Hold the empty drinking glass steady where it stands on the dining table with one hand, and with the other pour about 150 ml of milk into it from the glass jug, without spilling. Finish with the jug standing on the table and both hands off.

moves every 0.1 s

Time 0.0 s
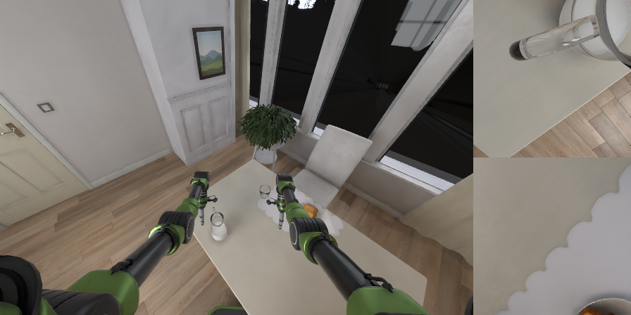C542 R562721366500600500506500600126t500425646i512574647m488574647e558635302 L451722372500600500494500400126t500575645i512426647m488426647e448635308

R500499498t500501500i500499500m500499500 L500499498t500499500i500501500m500501500
R500497503501501502500t500503501i500498501m500498501 L498500500503499498500t500495500i500505500m500505500
R500495511503503504500t500513504i500490503m500490503 L495502503508498496500t500495500i500505500m500505500
R500490522506507508500t500504501i500497501m500497501 L490504506514496492500t500495500i500505500m500505500
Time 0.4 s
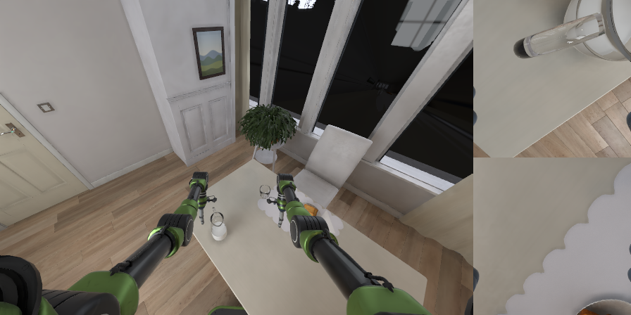C542 R562721368498600502507499600119t500432648i512568649m488568649e559634303 L451722373503600504496504400122t500570646i512431647m488431647e447636307

R500485531509511512500t500512503i500490502m500490502 L485504507521494489500t500495500i500504500m500504500
R500477538511516516500t500496497i500502498m500502498 L479496506526492485500t500497500i500502500m500502500
R501470542511520519500t500504501i500497501m500497501 L475486501531490481500t500492502i500506501m500506501
R502462542511523520500t500494498i500505498m500505498 L474470494533487478500t500498500i500502500m500502500
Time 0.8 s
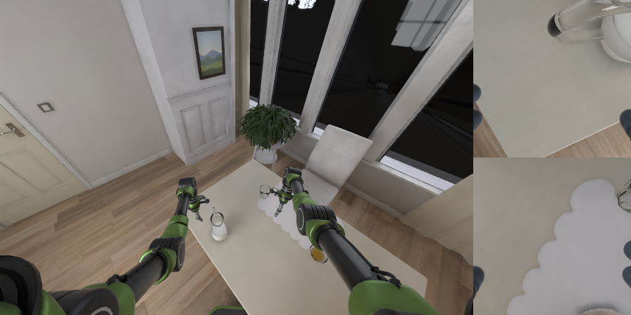C542 R561714381482597514526491596114t500435648i512566649m488566649e564627309 L445721376518593533508532406110t500564647i512436647m488436647e441648291

R503456541511524521500t500495498i500504498m500504498 L477456484533485476500t500491501i500507501m500507501
R504451538512524522500 L482442475531484473500t500502500i500499500m500499500
R505447535513523523500 L490433467527484470500t500503499i500498499m500498499
R504444531514522523500 L498427463522486467500
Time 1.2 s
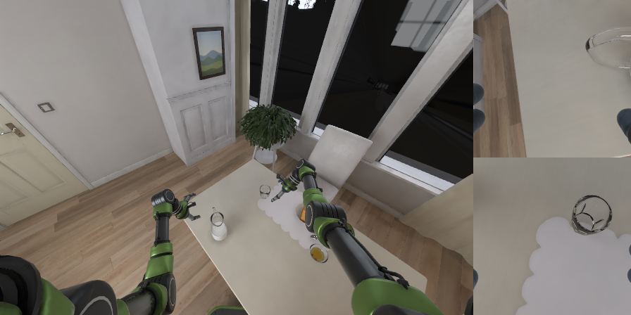C542 R562698395466588534553488584123t500429646i512570647m488570647e571624310 L439702369533569565537554424110t500564646i512437647m488437647e438659266

R503441528515521523500 L506425460517488464500
R500439524516521522500 L514425460513491461500
R497437520517521521500 L520427460510495458500
R495437517518521520500 L525428460508498457500
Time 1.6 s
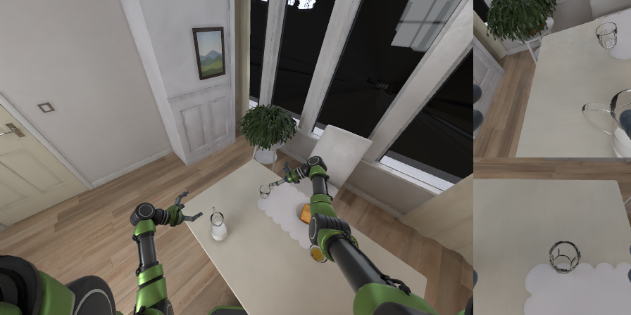C542 R562681403458573554571490569124t500429645i512570646m488570646e574632303 L443681359547545576562545436112t500565646i512436646m488436646e441662250

R493439515518522519500 L528428460506500456500
R493445514517522518500 L527433463505501459500
R495454514514521516500 L525439467504502463500
R497465512511518513500 L521450473503501470500
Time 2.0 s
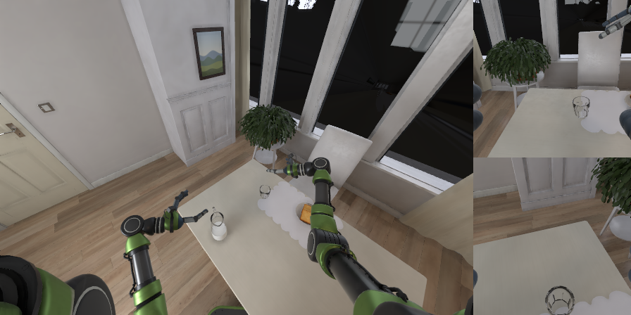C542 R561661410463551577589496546124t500429645i512570646m488570646e572641294 L453656346561513578577513438112t500565646i512436646m488436646e446662240

R498475510508515510500 L516461479503501476500
R499484507506510506500 L511475486502501484500
L506486492
hold
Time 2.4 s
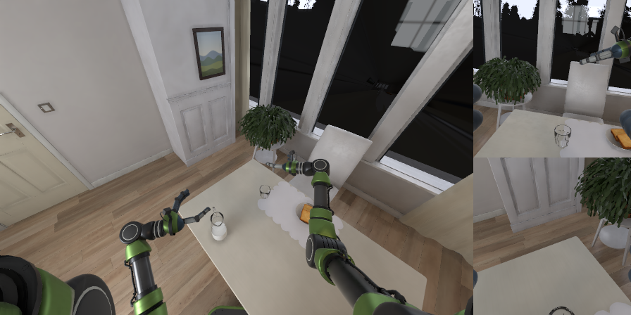C542 R561655413468544584593500536124t500429645i512570646m488570646e570644290 L456647342562501578578501438112t500565646i512436646m488436646e449662235

L500498498
L500500499500500499500
hold
hold
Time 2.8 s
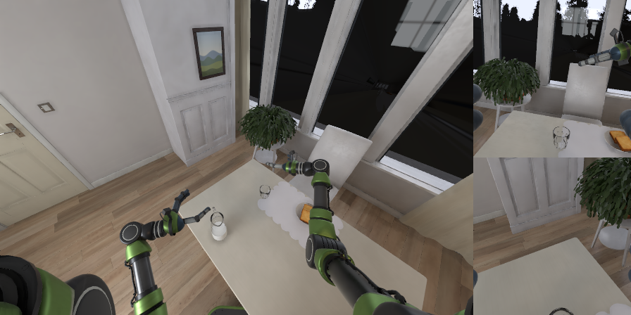C542 R561655413468544584594500535124t500429645i512570646m488570646e570644290 L457647342562500578578500438112t500565646i512436646m488436646e449662234

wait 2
R500499498 L499499498
R499498497
hold
L500499498
R500499499
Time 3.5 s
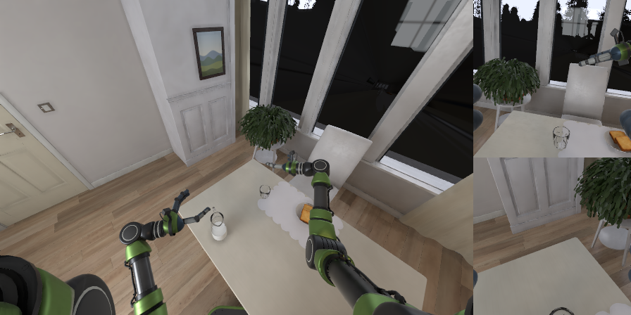C542 R560655412468544584594499535124t500429645i512570646m488570646e570644290 L456647341562500578578500438112t500565646i512436646m488436646e449662234

R500499499
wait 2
R500501499 L500502498
R500505499e500505501 L500505498e499506501
R500509499e500510501 L500510498e499511501
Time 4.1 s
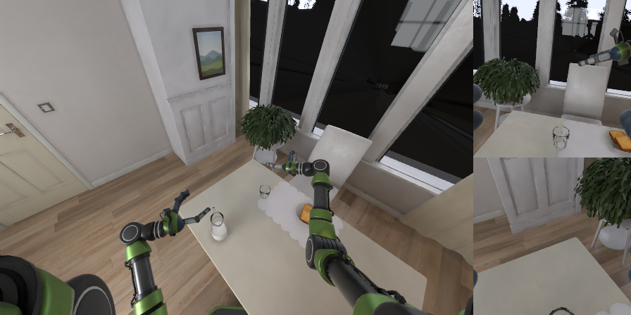C542 R561656413468544584594499535124t500429645i512570646m488570646e570644290 L457647341562500578578500438112t500565646i512436646m488436646e449662234

R500514498e500515501 L499514499e499516502
R500518499e500519501 L499518499e499520502
R500523499e500523501 L499523499e499524501
R499527499e500526501 L500528499e499527501
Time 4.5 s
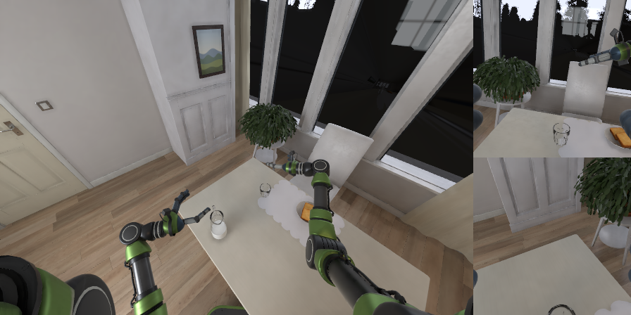C542 R561656413468544584594499535124t500429645i512570646m488570646e570645290 L456647341562500578578500438112t500565646i512436646m488436646e449663234

R499531499e500528500 L500531499e500528500
R499533498e500528500 L500533499e500528500
R500531498e500528500 L500531499e500528500
R500528498e500527501 L500529499e499528501
